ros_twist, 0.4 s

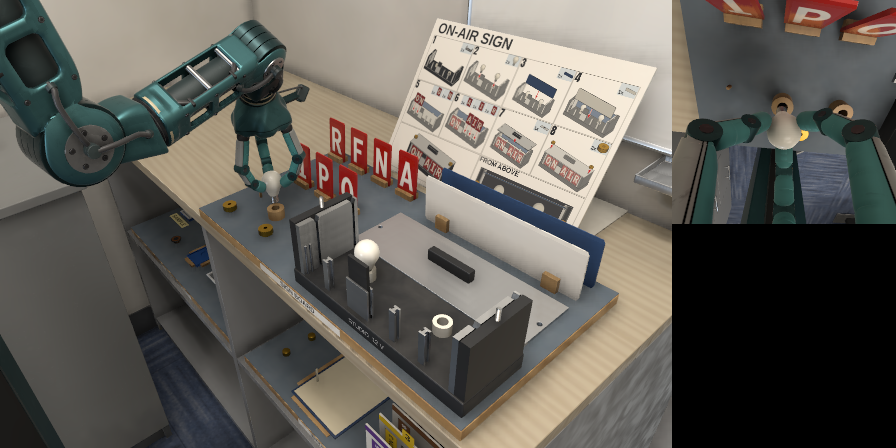R 376 205 98, 2 -1 -100, -6 -100 1, 29, tips 0 -23 151, 20 11 151, -20 11 151. Base. Camera 225 -598 555, 25 78 -57, 94 -34 -6

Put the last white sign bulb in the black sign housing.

twist: {linear: {x: 0.001, y: -0.092, z: 0.176}, angular: {x: 0.30, y: -0.47, z: -0.03}}
gripper: {position: 0.014}
thumb: {thumb_x: 0.000, thumb_y: 0.000, thumb_z: 0.000}
index: {index_x: 0.000, index_y: 0.000, index_z: 0.000}
middle: {middle_x: 0.000, middle_y: 0.000, middle_z: 0.000}
cmd_vel: {linear: {x: 0.000, y: 0.000}, angular: {z: 0.000}}
